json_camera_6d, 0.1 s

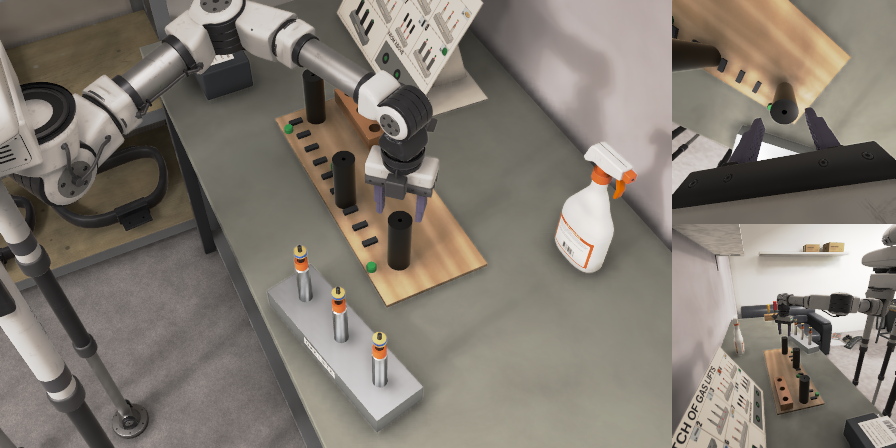R 109 -25 1361, 3 63 78, 95 22 -22, 58. Base. Camera 1209, -4 -63 -78
{"arm": {"position": [0.109, -0.025, 1.361], "rotation": [0.312, -0.747, 0.588, 0.950, 0.224, -0.219], "gripper": 0.058}, "base": [0.000, 0.000, 0.000]}

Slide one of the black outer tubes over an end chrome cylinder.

{"arm": {"position": [0.110, -0.021, 1.367], "rotation": [0.310, -0.749, 0.585, 0.950, 0.220, -0.222], "gripper": 0.058}, "base": [0.000, 0.000, 0.000]}
